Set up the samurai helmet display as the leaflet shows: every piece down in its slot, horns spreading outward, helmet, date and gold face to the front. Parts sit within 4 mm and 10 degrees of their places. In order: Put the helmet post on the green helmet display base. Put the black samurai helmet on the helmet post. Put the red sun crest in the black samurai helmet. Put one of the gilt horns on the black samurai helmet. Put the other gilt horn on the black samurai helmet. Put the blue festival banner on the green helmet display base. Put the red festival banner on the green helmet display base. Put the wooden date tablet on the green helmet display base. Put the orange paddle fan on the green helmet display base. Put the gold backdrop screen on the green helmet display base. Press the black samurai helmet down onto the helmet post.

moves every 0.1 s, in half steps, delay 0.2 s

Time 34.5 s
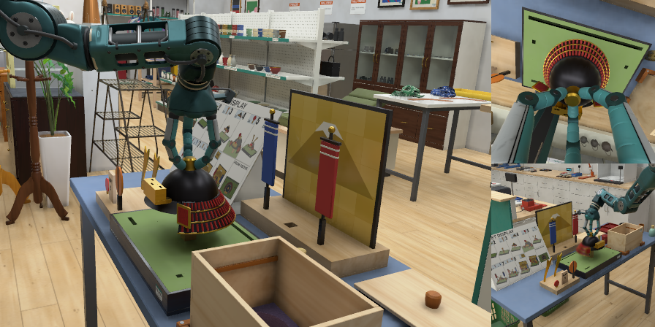C515 R475563473497600506523507403021t500480652i517510652m485509653e415505446

R504500502t502526485i472475475m523488486
R500500502t502526485i472475475m523488486
R496498498500500498500t502526485i472475475m523488486
R494498497t502525486i472475476m523488486
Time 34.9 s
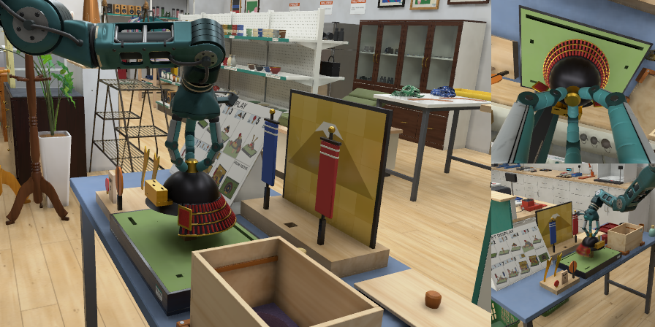C515 R476564473495600504523505403021t500480652i517510652m484509653e417503447

R494498497t502525486i472475476m523488486
Rt502525486i472475476m523488486
Rt502525485i472475476m523488486
Rt502525485i473475476m523488486
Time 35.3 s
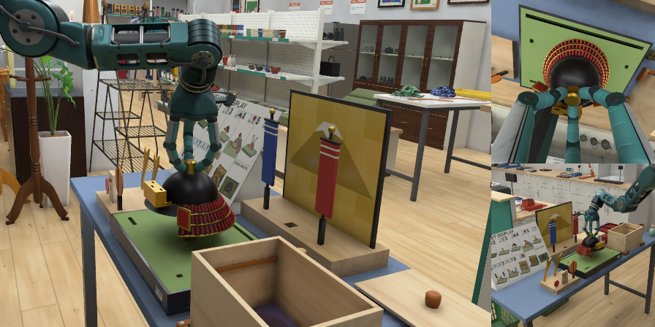C515 R475564473496600505523505403021t500480652i517510652m484509653e416504447

R500502500t501516492i482483487m514493492
Rt500503499i497497498m503499499
R498502500500500500500t500499500i501500500m499500500
Rt500499500i501501500m499501500
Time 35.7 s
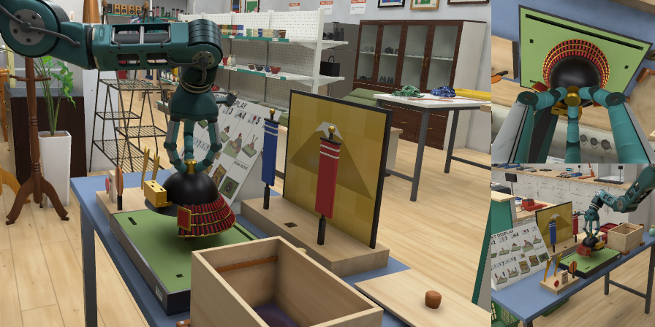C515 R475564473496600505523505403022t500480652i517510652m484509653e416504447

Rt500498500i501501500m498501500
Rt500498500i501501500m498501500
Rt500495500i504502500m494504499
Ri505503500
